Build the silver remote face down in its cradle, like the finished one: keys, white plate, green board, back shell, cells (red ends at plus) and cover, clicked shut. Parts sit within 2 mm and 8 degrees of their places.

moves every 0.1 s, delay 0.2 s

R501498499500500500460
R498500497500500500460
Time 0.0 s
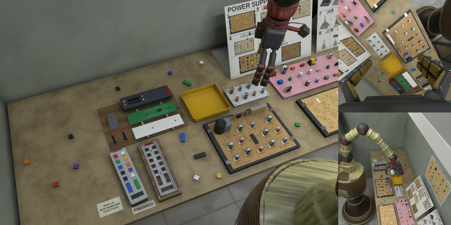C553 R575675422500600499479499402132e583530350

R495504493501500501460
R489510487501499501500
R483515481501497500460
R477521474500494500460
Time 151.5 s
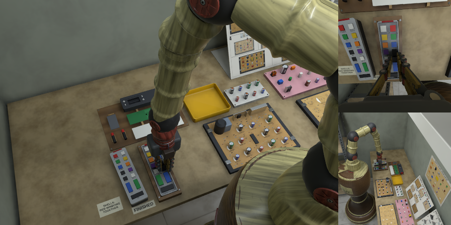C553 R499730363500600500593500537016e520559348

R501501500
R501501499
hold
hold
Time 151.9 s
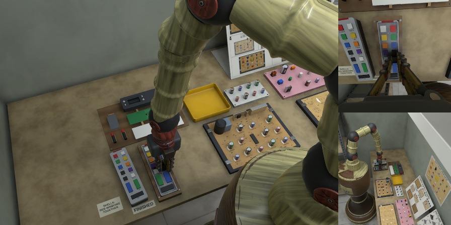C553 R499730363500600500593500537016e520560348

hold
hold
hold
R501499500
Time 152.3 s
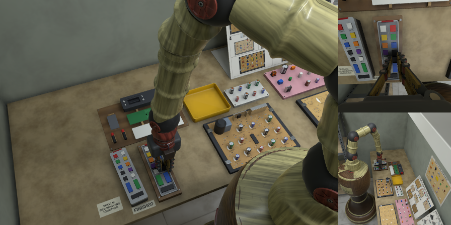C553 R499731363500600500593500537016e519560348

hold
hold
hold
R500498499501500500510
R500498499501500500507
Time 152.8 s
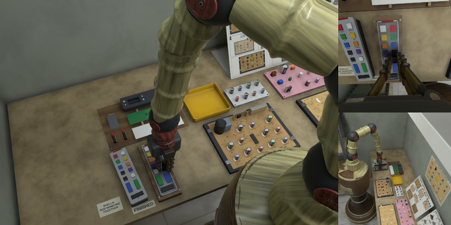C553 R499731363500600499593500537016e520560349

Re503503498
hold
R501498500
hold
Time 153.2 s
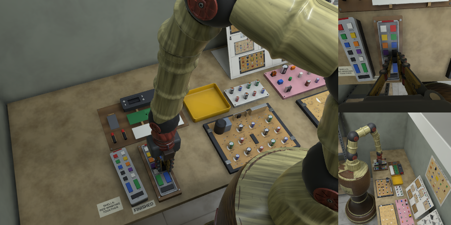C553 R499731363500600500593500537017e520560348

R501497500500500500533
R501492500
R500484501500501500500
R499476508500507501500
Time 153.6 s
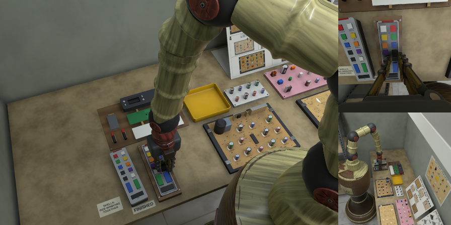C553 R499730363500600500593499537023e520560348

R499472517500516501500
R498478527499527500500
R496488533499534499500
R495495536500538500500
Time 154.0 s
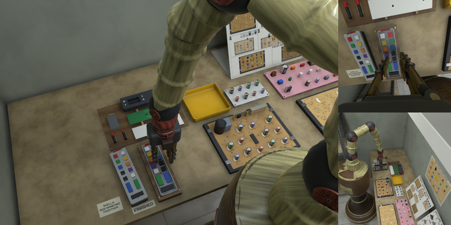C553 R499721368499600500598501522038e525553347

R495498537500539500500
R497498536500539500500
R497498536501539500500
R496498535501539500500
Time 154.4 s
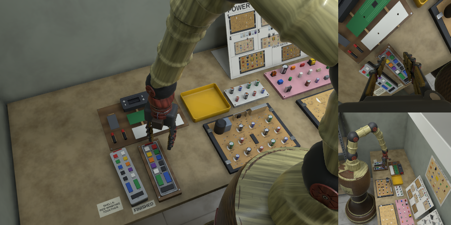C553 R496719384500600499594500466056e527553354

R496499535500539500500
R496505534500536500500
R497511530501531500500
R498517521501521500500
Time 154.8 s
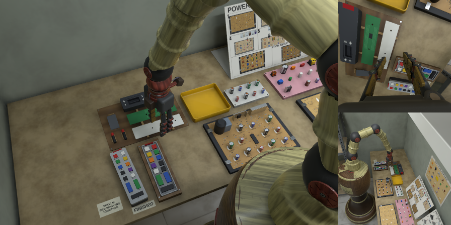C553 R494719399500600499561499421056e527557361

R499518511501511500500
R501515503501504500500
R501509500
hold
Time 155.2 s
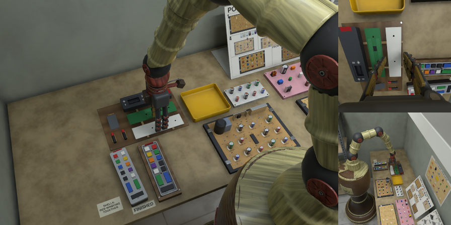C553 R493727408500600499537499407056e525565369

R500500499
hold
hold
hold
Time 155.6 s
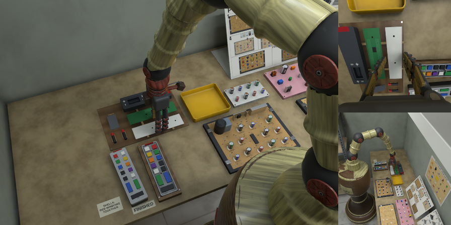C553 R493729408500600500537500407056e525567370

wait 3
R501503499
R501508499
R501509498
R501506499
R501502499
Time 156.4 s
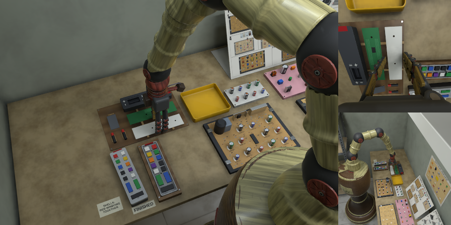C553 R493731407500600500537500407056e524569370

hold
hold
R501498499500500500490
hold
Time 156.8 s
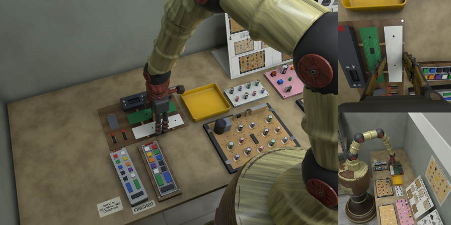C553 R493733407500600500537500407056e524570371

hold
hold
hold
hold
hold
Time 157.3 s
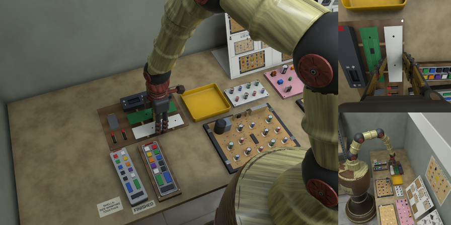C553 R494733407500600500537500407050e524570371

hold
R500492499
R500485498
R501474496500498500500
R501469491500493500500
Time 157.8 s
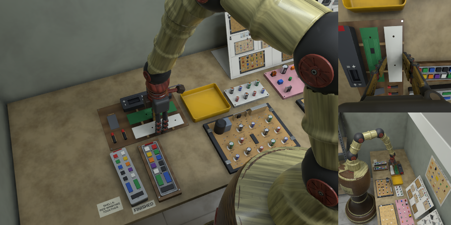C553 R493732407500600500537500407049e524570371

R501471481500483500500
R502480471500472500500
R502489467500466500500
R501494467500464500500
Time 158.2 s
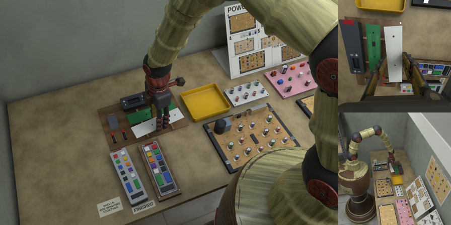C553 R494721402500600500553500415049e527560365

R501497467499464499500
R502498466499463499500
R502498466500463500500
R502499466500463501500
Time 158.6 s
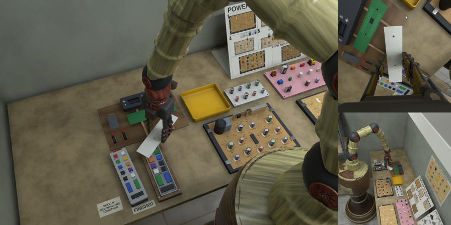C553 R494719388500600500589500454049e526555357

R503499466500464500500
R502500467500465500500
R502505468499469500500
R502511471499474500500
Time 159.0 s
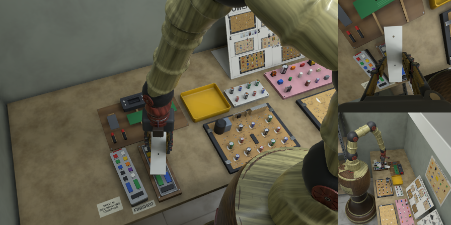C553 R495719374500600501600500506049e525553350

R502516480499484500500
R500517491
R501514497500499500500
R501509499
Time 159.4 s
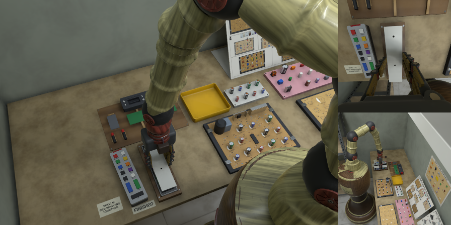C553 R495725364500600500593500537049e521555346

hold
hold
hold
R501499500
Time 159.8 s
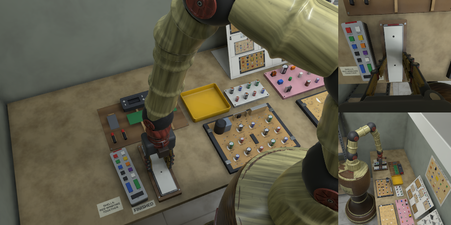C553 R495728364500600500593500538049e519559347

hold
hold
hold
R500500500
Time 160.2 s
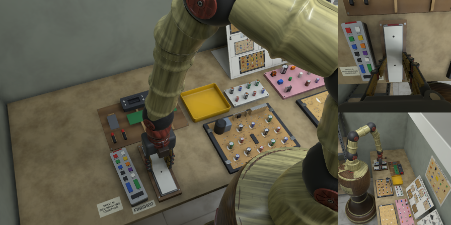C553 R495729364500600500593500538049e519559347

R500502501
R500504501
R501503500
R501501500
hold
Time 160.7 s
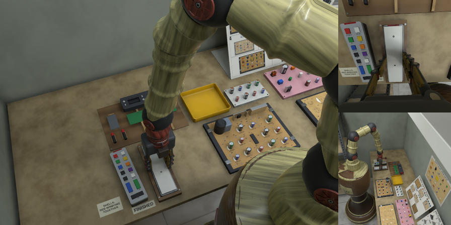C553 R495730364501600500593500538049e518560348

hold
R501499499
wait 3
R501498499500500501510
R501498499500500501507
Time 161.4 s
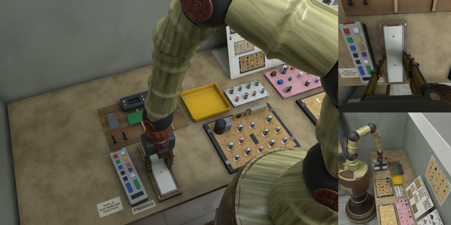C553 R495730365500600500593500538049e518560348

R501498499500500500500
hold
R500497500
R500492500
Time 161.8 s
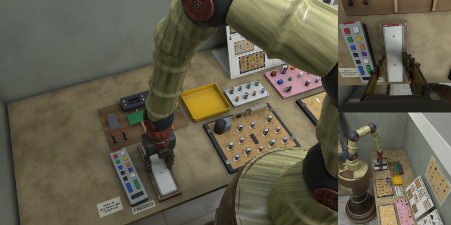C553 R495730364500600500593500538055e518560348

R500485501500501500500
R500476506500504500500
R499471514500509500500
R498476527500520500500
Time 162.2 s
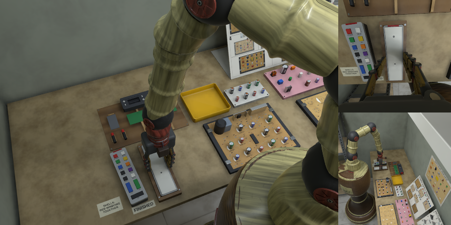C553 R495728365500600500593500537056e519558347

R496484537500530500500
R495492543500535500500
R494497544500536500500
R495499543500536500500
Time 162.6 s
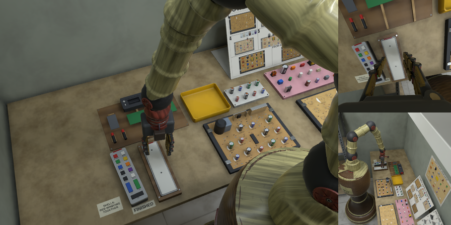C553 R494718375500600500599500511056e525552349

R495498542500537500500
R496498542501537500500
R496498542501537500500
R495498542501536500500
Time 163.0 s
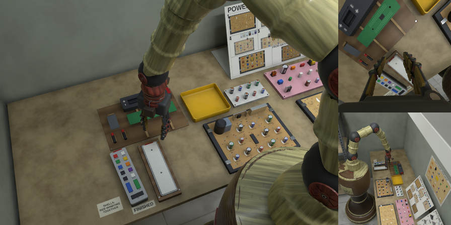C553 R491718394500600499591500458056e526556359

R494498542501535500500
R496502538501529500500
R496507532501521500500
R498513521501512500500
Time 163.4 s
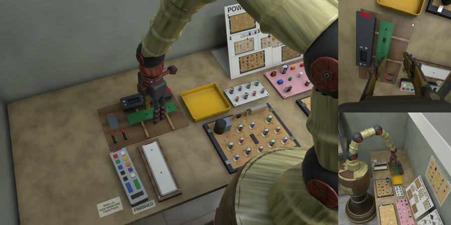C553 R489718412500600499557499418056e526561368

R499515511501506501500
R501513503
R501508499
hold
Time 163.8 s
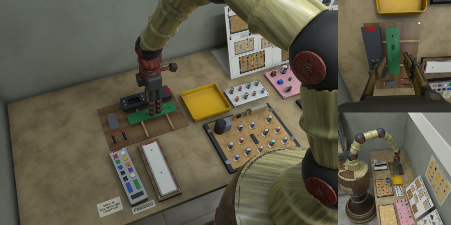C553 R487724422500600499537499407056e524568374

hold
hold
hold
hold
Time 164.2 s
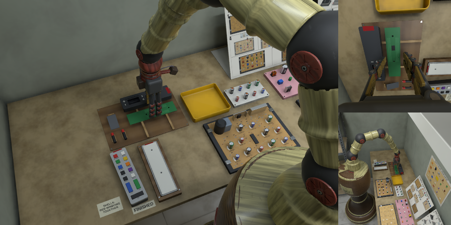C553 R487726422500600500537500407056e524570375

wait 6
R501502499
R501506499
R501509499
R500508499
R500505499
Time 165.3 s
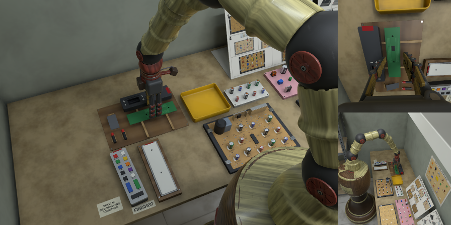C553 R488728422500600500537500407056e524571375

R500503499
R501504499
R501505500
R501504500
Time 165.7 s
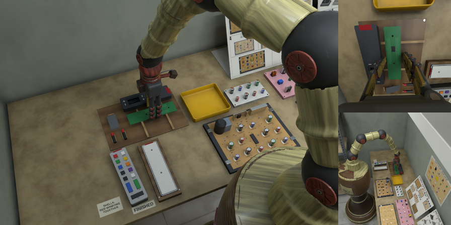C553 R487731422500600500537500407056e523573376

R500502500
hold
R500499499
R501498499500500500489
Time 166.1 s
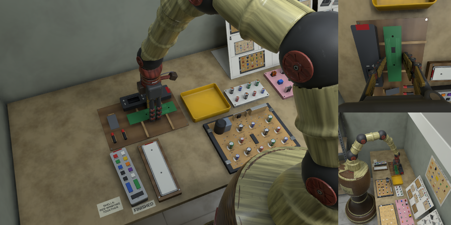C553 R487733423500600500537500407056e522576377

hold
hold
hold
hold
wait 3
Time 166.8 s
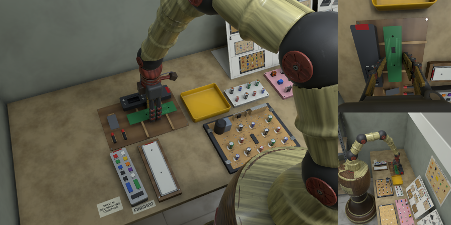C553 R487733423500600500537500407056e522576377

hold
hold
hold
hold
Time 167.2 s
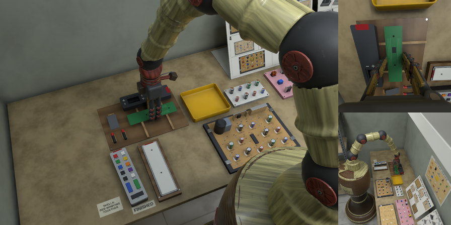C553 R487733423500600500537500407049e522576377

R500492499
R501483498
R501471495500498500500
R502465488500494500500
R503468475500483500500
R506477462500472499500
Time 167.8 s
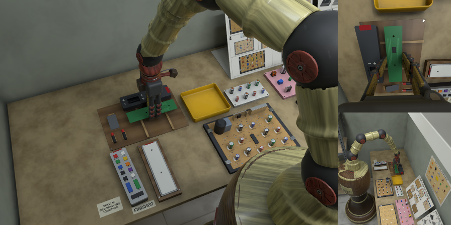C553 R487728422500600500538500408049e524571375

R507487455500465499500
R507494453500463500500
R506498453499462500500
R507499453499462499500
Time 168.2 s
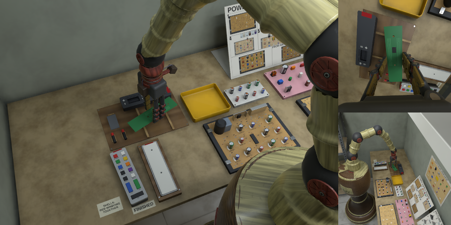C553 R489718408500600501569500427050e526559365

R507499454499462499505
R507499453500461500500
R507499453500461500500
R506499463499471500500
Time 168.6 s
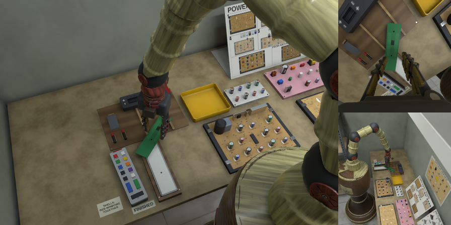C553 R492718389501600500597500475045e525554356

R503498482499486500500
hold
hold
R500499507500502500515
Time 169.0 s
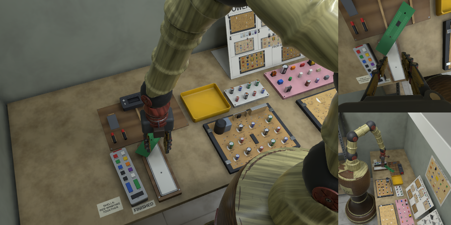C553 R494718374500600501599500516045e525551349

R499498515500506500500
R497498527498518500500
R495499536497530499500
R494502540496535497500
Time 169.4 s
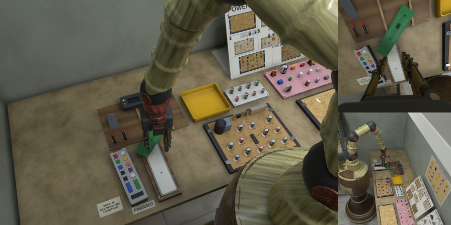C553 R493717377500600500599500513045e525552350

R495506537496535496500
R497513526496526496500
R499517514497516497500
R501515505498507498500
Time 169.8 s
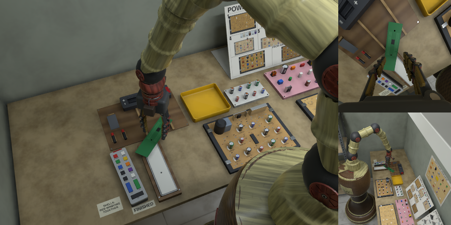C553 R491719393503600494594495467060e524558361

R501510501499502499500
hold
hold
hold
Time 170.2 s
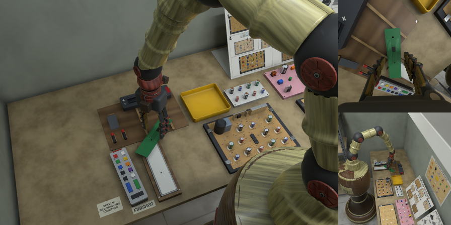C553 R491726398506599489588490453060e521565367

hold
hold
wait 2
R500502497
R499506495499499501500
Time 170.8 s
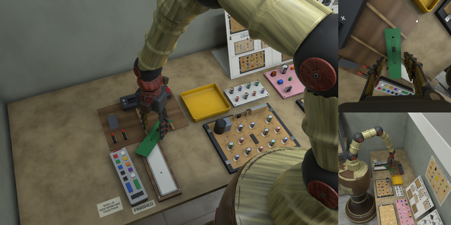C553 R491726397506599489588490454060e521565367

R499510495
R500510498
R501508499
R501504499
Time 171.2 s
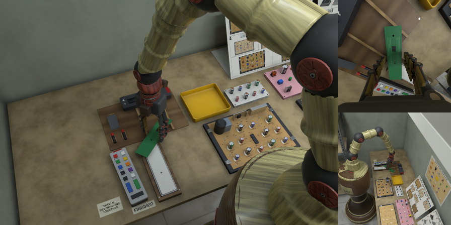C553 R490730396505599488588490455060e520568368

R501501499
hold
hold
R501498499500500500485
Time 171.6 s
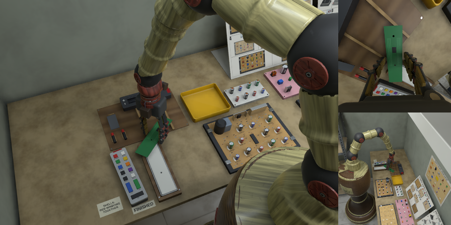C553 R490732396505599488589490455060e519570369

hold
hold
hold
hold
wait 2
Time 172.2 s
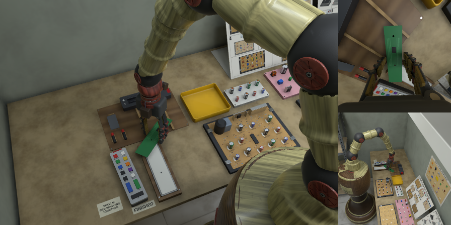C553 R490732396505599488588490455054e520570369

hold
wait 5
R500492499
R501484498500499500500
R502473493500496501500
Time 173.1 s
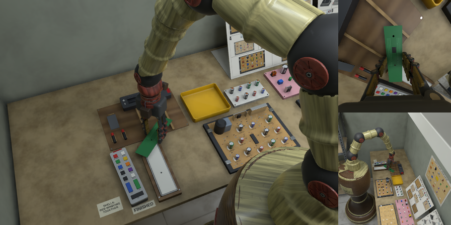C553 R490732396505599488588490455049e520570369

R503469484501491501500
R505475470502479503500
R507486458502468504500
R508494452503463505500
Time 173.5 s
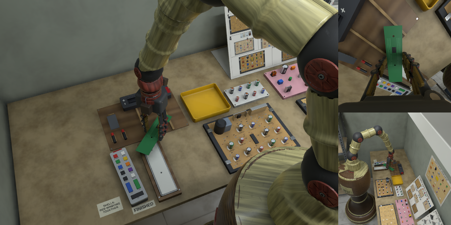C553 R491723393504599489591492460049e522562364

R508498452504462504500
R507503456504466503500
R506509463503473503500
R504515476502483502500
